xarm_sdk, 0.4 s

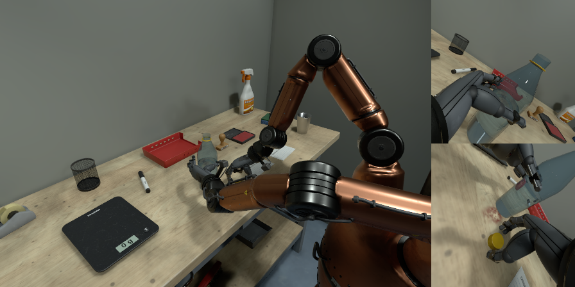R 432 -288 22, 1 0 -100, 96 -27 1, 50, tips 12 8 104, 20 70 106, 5 70 106, -9 34 55. L 550 -284 120, -31 -95 -6, -95 31 0, 81, tips 13 10 103, 18 -89 104, 3 -89 105, -11 -90 102. Camera 533 496 614, -2 -88 -48, -100 3 -2
right.set_servo_cartesian([431.5, -287.9, 21.5, 179.6, -0.3, 74.2])
right.set_gripper_position(523)
right.move_thumb(12.4, 8.3, 104.3)
right.move_index(19.7, 70.5, 105.6)
right.move_middle(5.2, 70.4, 105.5)
right.move_ring(-8.5, 33.8, 55.3)
left.set_servo_cartesian([549.6, -284.3, 119.5, 177.0, -86.8, -104.8])
left.set_gripper_position(850)
left.move_thumb(12.6, 10.3, 103.3)
left.move_index(17.8, -89.0, 104.3)
left.move_middle(3.3, -89.5, 105.3)
left.move_ring(-10.6, -90.1, 102.1)

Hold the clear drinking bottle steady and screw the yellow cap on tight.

right.set_servo_cartesian([431.6, -288.3, 14.2, 179.6, -0.3, 74.2])
right.set_gripper_position(525)
right.move_thumb(12.2, 8.2, 104.4)
right.move_index(19.8, 70.7, 105.6)
right.move_middle(5.2, 70.6, 105.8)
right.move_ring(-8.5, 33.8, 55.4)
left.set_servo_cartesian([545.2, -296.5, 117.5, 177.5, -86.7, -105.2])
